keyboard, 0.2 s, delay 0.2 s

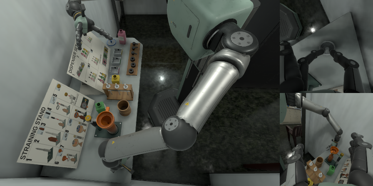R -234 498 543, 54 11 -84, -77 -33 -54, 126, tips 0 -75 145, 23 74 147, 0 74 147, -23 74 147. L -155 911 57, 0 100 -1, -61 -1 -79, 15, tips 0 19 144, 23 -98 133, 0 -14 145, -23 -101 131. Base. Camera 1794, -5 88 47, 100 6 0

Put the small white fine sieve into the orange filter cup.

L> z6
